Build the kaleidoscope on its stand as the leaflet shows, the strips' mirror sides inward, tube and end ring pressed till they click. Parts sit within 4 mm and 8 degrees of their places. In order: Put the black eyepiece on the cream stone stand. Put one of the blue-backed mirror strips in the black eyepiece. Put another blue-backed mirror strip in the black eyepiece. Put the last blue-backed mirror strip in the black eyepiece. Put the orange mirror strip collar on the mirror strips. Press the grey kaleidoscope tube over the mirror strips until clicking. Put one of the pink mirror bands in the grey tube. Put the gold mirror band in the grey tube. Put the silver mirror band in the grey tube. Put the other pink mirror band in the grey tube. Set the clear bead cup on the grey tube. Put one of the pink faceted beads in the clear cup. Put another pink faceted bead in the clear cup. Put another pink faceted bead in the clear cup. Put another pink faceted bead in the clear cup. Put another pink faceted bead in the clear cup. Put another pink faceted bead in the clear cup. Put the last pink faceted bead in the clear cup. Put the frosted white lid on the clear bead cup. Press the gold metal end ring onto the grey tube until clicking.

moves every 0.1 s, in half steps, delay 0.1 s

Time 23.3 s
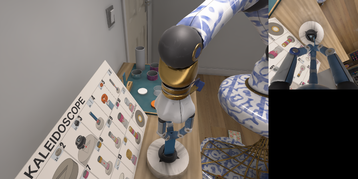C538 R521595325504600505514504401001t500490648i506504647m493504647e578521376

Rt500499499i502501499m498501499
R500496500t500498499i502501499m498501499
R500484500t500495499i507503500m494503500
R500470500t500497499i506502500
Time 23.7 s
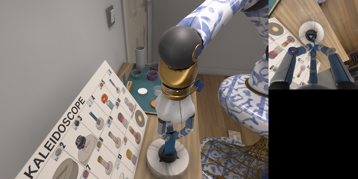C538 R521595325504600505514504401006t500487647i508505646m491505646e578521376

R502466501m497501501
R502468501t500501500i501501500
R500480500
hold
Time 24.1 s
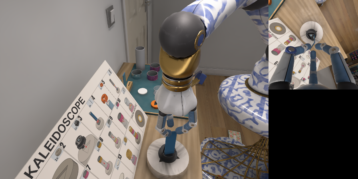C538 R521589325504600504514504401015t500484646i513507646m487507647e579520376

hold
hold
R493490519500506500500t500497500i502501500m498502500
R487482538500516500500i503501500
